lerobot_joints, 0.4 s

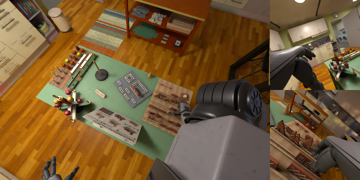R joints -60 5 94 -53 -45 128, -19 -385 98, 0 0 -100, 14 -99 0, 15, tips 15 33 124, 22 64 125, 5 63 125, -11 40 66, -27 38 59. L joints -29 5 140 13 -43 10, 394 238 394, 50 -28 -82, -87 -9 -49, 96, tips 15 12 123, 26 -105 124, 5 -106 125, -16 -106 122, -40 -102 103. Torso joints 714. Base. Head -59 69. Camera 189 -48 1001, 19 -31 -93, -85 -52 0
{"right_j1.pos": -59.6, "right_j2.pos": 4.6, "right_j3.pos": 93.7, "right_j4.pos": -53.0, "right_j5.pos": -44.9, "right_j6.pos": 128.1, "right_grip.pos": 16, "right_thumb_x.pos": 15.2, "right_thumb_y.pos": 32.8, "right_thumb_z.pos": 123.9, "right_index_x.pos": 22.0, "right_index_y.pos": 63.7, "right_index_z.pos": 124.9, "right_middle_x.pos": 5.0, "right_middle_y.pos": 62.6, "right_middle_z.pos": 125.0, "right_ring_x.pos": -11.3, "right_ring_y.pos": 40.4, "right_ring_z.pos": 65.6, "right_little_x.pos": -27.1, "right_little_y.pos": 37.8, "right_little_z.pos": 59.2, "left_j1.pos": -28.6, "left_j2.pos": 5.5, "left_j3.pos": 140.4, "left_j4.pos": 13.1, "left_j5.pos": -43.3, "left_j6.pos": 10.0, "left_grip.pos": 100, "left_thumb_x.pos": 15.0, "left_thumb_y.pos": 12.0, "left_thumb_z.pos": 123.1, "left_index_x.pos": 25.9, "left_index_y.pos": -105.4, "left_index_z.pos": 124.4, "left_middle_x.pos": 5.0, "left_middle_y.pos": -106.2, "left_middle_z.pos": 125.3, "left_ring_x.pos": -16.1, "left_ring_y.pos": -106.3, "left_ring_z.pos": 121.7, "left_little_x.pos": -39.7, "left_little_y.pos": -102.0, "left_little_z.pos": 103.2, "t1.pos": 713.7, "forward.pos": 0.0, "left.pos": 0.0, "turn_left.pos": 0.0, "pan.pos": -58.6, "tilt.pos": 68.8}

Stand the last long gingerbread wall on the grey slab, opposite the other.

{"right_j1.pos": -56.9, "right_j2.pos": 4.6, "right_j3.pos": 88.5, "right_j4.pos": -55.0, "right_j5.pos": -43.2, "right_j6.pos": 130.9, "right_grip.pos": 9, "right_thumb_x.pos": 15.1, "right_thumb_y.pos": 36.1, "right_thumb_z.pos": 124.4, "right_index_x.pos": 21.8, "right_index_y.pos": 59.9, "right_index_z.pos": 125.6, "right_middle_x.pos": 5.0, "right_middle_y.pos": 58.1, "right_middle_z.pos": 125.7, "right_ring_x.pos": -11.3, "right_ring_y.pos": 40.4, "right_ring_z.pos": 66.4, "right_little_x.pos": -27.1, "right_little_y.pos": 37.8, "right_little_z.pos": 60.2, "left_j1.pos": -28.6, "left_j2.pos": 5.5, "left_j3.pos": 140.4, "left_j4.pos": 13.1, "left_j5.pos": -43.2, "left_j6.pos": 10.0, "left_grip.pos": 100, "left_thumb_x.pos": 15.0, "left_thumb_y.pos": 11.9, "left_thumb_z.pos": 123.1, "left_index_x.pos": 25.9, "left_index_y.pos": -105.4, "left_index_z.pos": 124.4, "left_middle_x.pos": 5.0, "left_middle_y.pos": -106.2, "left_middle_z.pos": 125.3, "left_ring_x.pos": -16.1, "left_ring_y.pos": -106.3, "left_ring_z.pos": 121.7, "left_little_x.pos": -39.7, "left_little_y.pos": -102.0, "left_little_z.pos": 103.2, "t1.pos": 713.8, "forward.pos": 0.0, "left.pos": 0.1, "turn_left.pos": 0.0, "pan.pos": -58.5, "tilt.pos": 68.8}
